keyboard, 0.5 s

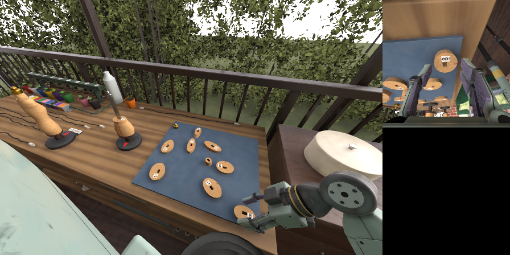R 174 466 138, -50 86 11, -36 -9 -93, 59. Base. Camera 506, 0 66 75, 100 0 0

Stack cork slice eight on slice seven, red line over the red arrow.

> f6 x16
